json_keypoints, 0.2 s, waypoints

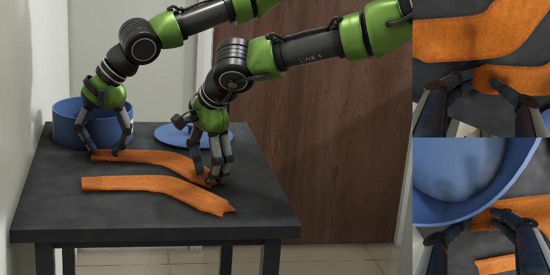R 582 -304 23, 0 0 -100, -94 34 0, 30, tips 0 -24 145, 12 23 146, -12 23 146. L 424 -122 23, 0 0 -100, 23 -97 0, 29, tips 0 24 145, 12 -22 146, -12 -22 146. Base. Camera 887 1009 523, -35 -87 -33, -93 36 4
{"right": {"points": [581.7, -303.8, 142.9, 605.0, -312.3, 22.9, 558.3, -295.5, 22.9], "thumb": [0.0, -23.9, 145.4], "index": [11.5, 22.8, 146.4], "middle": [-11.5, 22.8, 146.4]}, "left": {"points": [424.3, -122.8, 142.8, 429.5, -146.4, 22.7, 418.3, -98.6, 22.9], "thumb": [0.0, 24.0, 145.4], "index": [11.5, -22.2, 146.1], "middle": [-11.5, -22.2, 146.1]}, "base": [0.0, 0.0, 0.000]}

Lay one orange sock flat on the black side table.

{"right": {"points": [580.5, -303.3, 136.8, 604.2, -312.0, 16.9, 557.5, -295.1, 16.7], "thumb": [0.0, -24.2, 145.5], "index": [11.5, 23.3, 147.1], "middle": [-11.5, 23.3, 147.1]}, "left": {"points": [423.3, -122.6, 136.9, 428.8, -146.7, 16.9, 417.5, -98.4, 16.9], "thumb": [0.0, 24.3, 145.4], "index": [11.5, -22.6, 146.2], "middle": [-11.5, -22.6, 146.2]}, "base": [0.1, -0.1, 0.000]}
